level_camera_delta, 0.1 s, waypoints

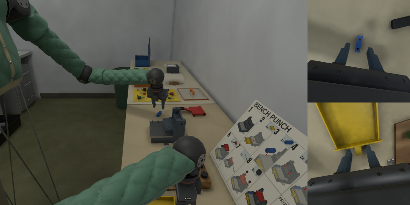R 102 542 433, 0 100 0, -1 0 100, 36. L 46 505 1080, 11 95 30, 94 0 -35, 44. Base. Camera 1349, 1 41 91, 100 -3 0

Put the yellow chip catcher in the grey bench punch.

R499507500500501500500 L500501500500500500500 B500501500
